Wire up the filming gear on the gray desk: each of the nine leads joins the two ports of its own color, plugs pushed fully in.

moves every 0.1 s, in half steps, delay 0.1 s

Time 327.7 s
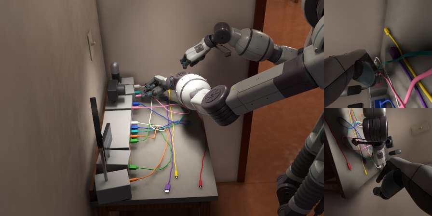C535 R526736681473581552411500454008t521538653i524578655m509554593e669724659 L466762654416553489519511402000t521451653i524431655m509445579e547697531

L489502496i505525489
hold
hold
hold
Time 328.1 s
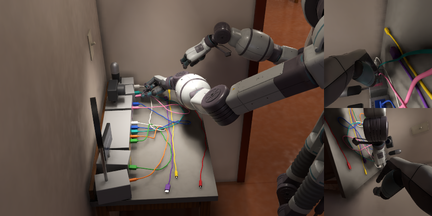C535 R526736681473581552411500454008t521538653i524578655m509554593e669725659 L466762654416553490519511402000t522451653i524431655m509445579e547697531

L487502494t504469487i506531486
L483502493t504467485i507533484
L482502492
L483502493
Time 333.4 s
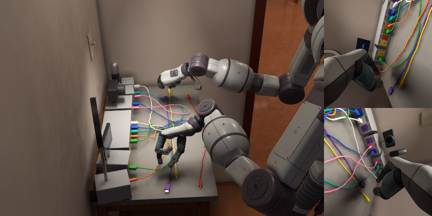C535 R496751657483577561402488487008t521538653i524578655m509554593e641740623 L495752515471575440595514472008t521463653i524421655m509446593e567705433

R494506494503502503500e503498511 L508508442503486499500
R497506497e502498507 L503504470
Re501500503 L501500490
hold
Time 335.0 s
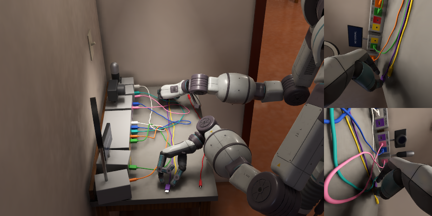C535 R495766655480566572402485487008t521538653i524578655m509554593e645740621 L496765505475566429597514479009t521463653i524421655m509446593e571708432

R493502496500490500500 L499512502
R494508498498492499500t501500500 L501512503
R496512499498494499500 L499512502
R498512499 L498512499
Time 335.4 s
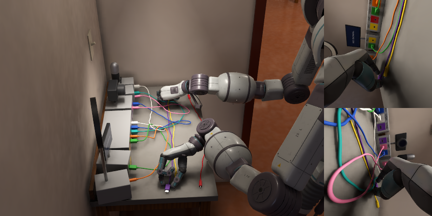C535 R494767654476566571403485481009t519537653i524578655m509554593e646740624 L496767506475566429597514479008t520462653i524421655m509446593e572709433

R497514501t503501500 L499512497
Rt505500500 Lt505501501
R497512503t504504500i500496500 Lt505497501i500504500
Ri500494500 Lt504496501i500506500
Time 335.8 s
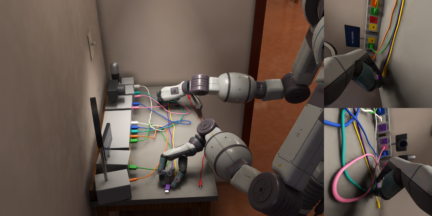C535 R494767653476566571403486480008t517538653i524578655m509554593e646740625 L496768506475566429597514479006t517461653i524422655m509446593e572709434

Lt505496501
Rt505499501i501493500 Lt505498500i501504499
Rt506504500i501495499 Lt505493498i501508497m500500498
Rt506510498i502489496m500500497 Lt506488496i502513495m500501496
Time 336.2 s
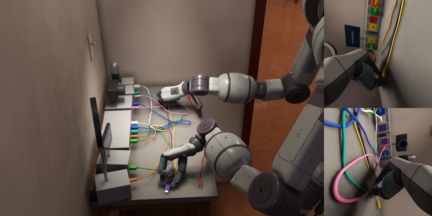C535 R494767653476566571403486480006t516538653i524574656m509554593e646740624 L496768506475566429597514479003t516459653i524424656m509446593e572709434

R496510505t507517496i503484494m500499496 Lt506486496i502515495
Rt507517496i503484495m500499496 Lt506486496m500500496
Rm500500496 Lm500500496
Rm500500496 Lm500500496
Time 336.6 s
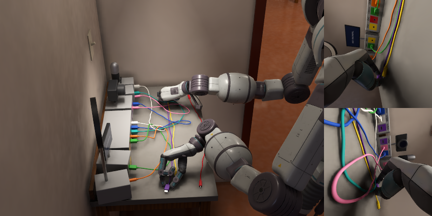C535 R494767653475566571403485480003t516539653i524571655m509554589e646740625 L496768506475566429597514479001t517457652i524425655m509446588e572709433

Rm500500496 Lm500500496
Rm500500496
Lm500500496
R499506504m500500496 L498504499
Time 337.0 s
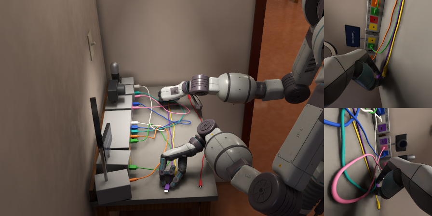C535 R494767653475566571403485480003t516539653i525571655m509554583e646740625 L496768506475566429597515479001t517457652i524425655m509446583e572709433

R497500501 L497496501m500499497
R499488497 L499486504
R500474494t506517496m500501498 L498474506
R497464489499494497500t505515497i501487496 L498466512501504496500t503491498i502510498m500499498e488486498
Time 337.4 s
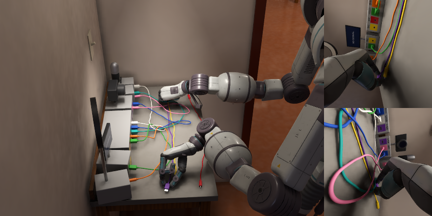C535 R494766653476567571403486480003t518539653i525571655m509554580e646740625 L496766506475566429597514479002t519458653i524425655m509445580e572709433

R495464482495488490500t504510498i500491497m500502498 L500466521505510491500t502495499i501506499m500499499e485482493
R490466478490480484500m500501499 L495468528508516488500e485480489
R485470474488474479500t504512497i502489497 L492470533509520484500m500500501e483478486
R483468474489472476500t504514496i502488496 L489466536509524480500t502493498i501507498
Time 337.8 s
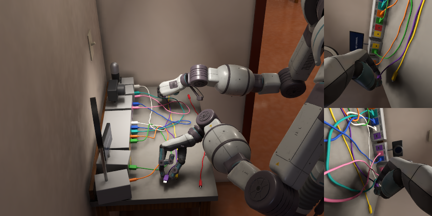C535 R492758648473571565405492470005t518539654i524572655m509556578e643737633 L495759511474570434595509471004t519459653i524425655m509444579e569706432

R482464471489472476500t504515496i502486496 L487466540509526478500t502491497i501509497
R480470469489470476500t504516496i502485495 L489470543509528478500t502490497i501510497
R479472466491468476500t505518495i503483494 L488474544509528480500t502488497i501511497m500500499
R480476464495468477500 L487474548507530479500t503487496i502512496
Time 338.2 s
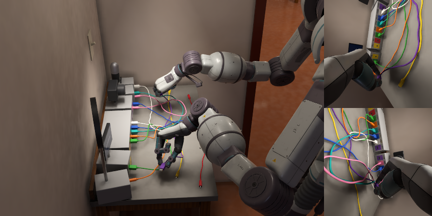C535 R488751642473579555413505450004t518540654i524572656m509556578e634730647 L492752521473578443588496453003t518459653i524426655m509444579e564701430

R478478464495468477500 L486478550504530480500t503486496i502514495
R478484462495466482500 L486482552503532484500
R483486459498464487500 L486488552504532489500i502513496e472478510
R488494458499462491500 L487492555502534492500
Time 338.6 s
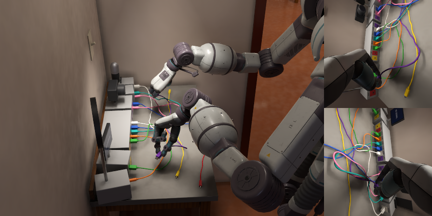C535 R483747632471584546432516428004t518539654i525571655m509556578e620721656 L489748533470583452572487432003t518458653i524426655m509444578e557695432

R490496459497462495500 L486496557501534496500
R491502462497462501500 L491502556502534501500
R493508462496462507500 L491504554503536505500
R494510465494464511500 L491506549503534509500
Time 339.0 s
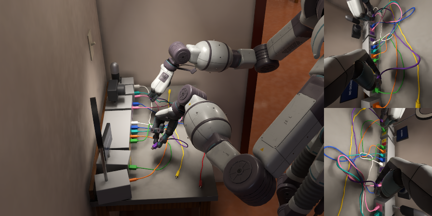C535 R481746624461584537452516414004t518539654i525571655m509556578e617718658 L486747544461583460555486418003t518458653i524426655m509444578e553694435

R496512467491466514500e513500506 L491508548507532513500
R493512468491466516500e513502504 L494510546508532515500
R491514470490466518500 L494510544509532518500
R484514472488468519500 L493510542510530520500
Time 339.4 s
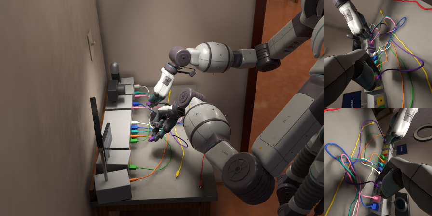C535 R479748616445581521474508404004t518539654i525571655m509556578e619718660 L484748556445579474535494406003t518458653i524426655m509444578e552694436

R477516472483470520500 L490510539512528521500
R471516472481470519500 L491510537515528519500
R469516473481472519500 L491510537515526519500
R472514476484476518500t504516496i501486495 L490510531514522517500
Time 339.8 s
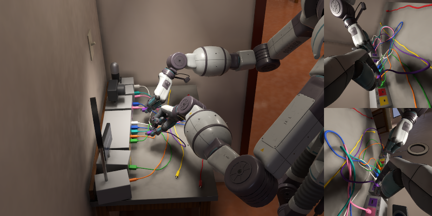C535 R473751609432573498496494400004t518539654i525571655m509556578e618718660 L482750565431572494515506401003t518458653i524426655m509444578e554695435

R478512483487482515500t504511497i501491497 L493506523512518514500
R485506489491488510500t504510498i501492498 L495504515510512509500
Rm500500501
Rt503510498 Lt502488497i502511497
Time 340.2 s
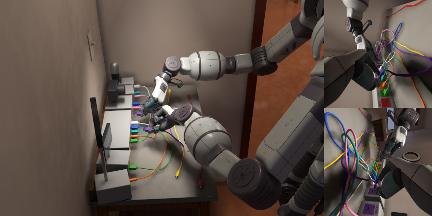C535 R469753605426566484509485401005t519539654i524572656m509556578e614719655 L480751570425566507503514401003t518458653i524426655m509444578e557698435

Lt501492498i501507498
Lt501494498i501506498
Lm500500501
hold
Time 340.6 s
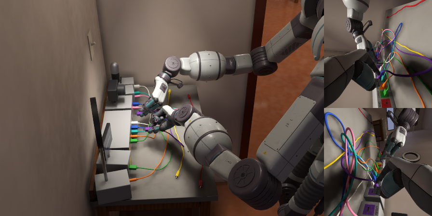C535 R469753605426566484509486401005t519539654i524572656m509556579e614720654 L480751570425566507503514401003t517459653i524426655m509444578e557698435

R500502500t502511497i501489496 Lt502493499
R500514500t502512497i502488496
R498526499t502513497
R496530499
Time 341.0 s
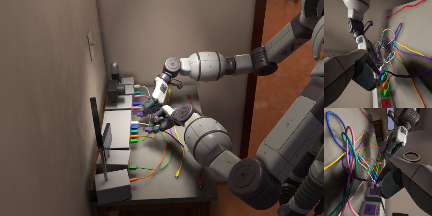C535 R469755605426566484509486401005t518539654i524571655m509556579e614720654 L480751570425566507503514401003t517459653i524426655m509444579e557698435

R492524500
R490516499
R490508499
R490502499503500499500
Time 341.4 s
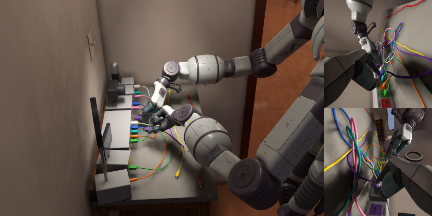C535 R467759605426566484509486401004t518539654i525572655m509556579e613721652 L480751570425566507503514401003t517459653i524426655m509444579e557698435

R491502501
R492500500
R494502500
R494500500
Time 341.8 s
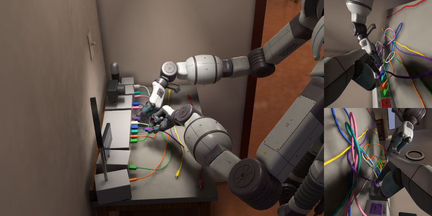C535 R465759605427566484509487401004t518539654i525572655m509556579e611720651 L480751570425566507503514401003t517459653i524426655m509444579e557698435

R496500501
R498500499
R499502497
R497502495m500500499 L500500500
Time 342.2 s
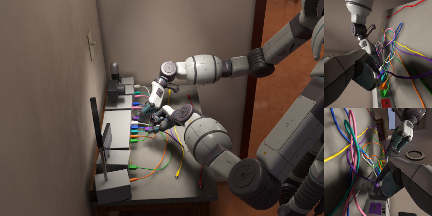C535 R464759605427566484509487401004t518539654i525572655m509556579e610720651 L480751570425566507503514401003t517459653i524426655m509444579e557698435

R497502495498502499500
Rt504515496i502487496
R497502497497500501500t503517495i502485495
R496500501t504519494i503483494
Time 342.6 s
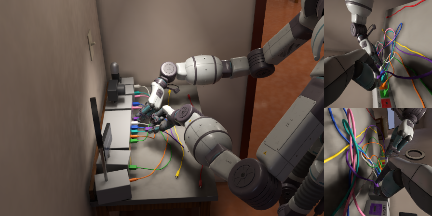C535 R464759604427566484508486401004t518539654i525572656m509556578e610720650 L480751570425566507503514401003t517459653i524426655m509444579e557698435

R495502503498500499500t504521494i503481493
R494502505496500499500t504522493i503479492
R493502502t505523493i503478492
R492502500496500501500
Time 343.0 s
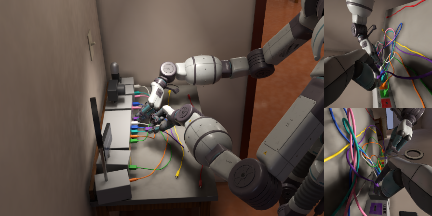C535 R464760605427566483508484402003t517540653i525571655m509556578e609720650 L480751570425566507503514401003t517459653i524426655m509444579e557698435

R490500497494500500500
hold
hold
hold
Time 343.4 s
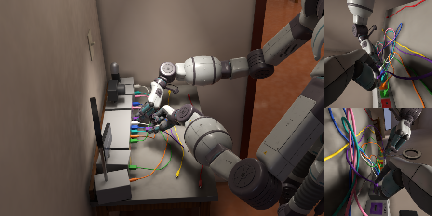C535 R464759605427566481508481402003t518540653i527571656m509556578e609720649 L480750571425566507503514401003t517459653i524426655m509444579e557698435

R490504497496504501500t506527491i501476489m500500501 Lt503492498i501505499
R487506496492508500500t508534487i503469485
R484506497492506500500t508535487i505468485
R484502499494504500500t509535486i506468485
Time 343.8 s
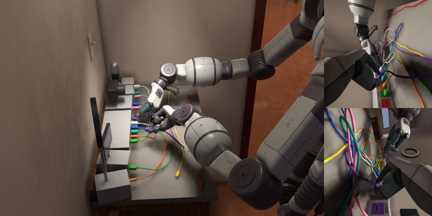C535 R463760604427565481505477403003t517540653i524570655m509556579e610721648 L480750570425566507503514401003t518458653i525425655m509444579e557698435

hold
Rm500500499
hold
hold
